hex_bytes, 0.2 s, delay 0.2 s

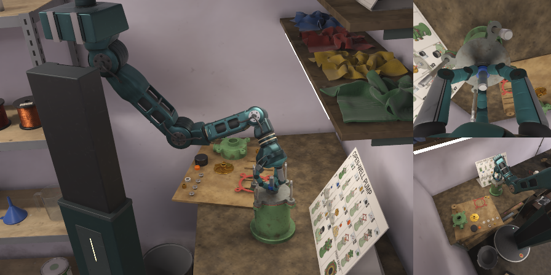R 152 850 1213, 2 100 1, -50 0 87, 20, tips 0 -17 151, 17 10 151, -16 9 151. Base. Camera 1041, -4 47 88, 100 8 0

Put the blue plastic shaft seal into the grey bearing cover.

8038057CE804826801F2680075F8448D887F87272C86086E800800800
